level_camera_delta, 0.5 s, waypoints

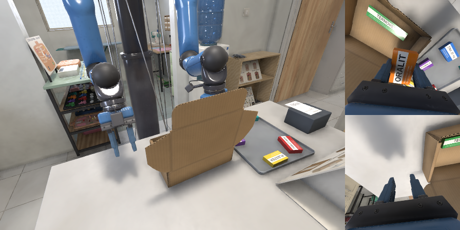R -161 334 377, 17 91 -39, 92 0 40, 40. L 130 331 481, 6 99 -8, 67 2 75, 55. Base. Camera 1234, -3 51 86, 100 5 0

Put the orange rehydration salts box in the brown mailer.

R500500500 L408522442500544498494 B500500500
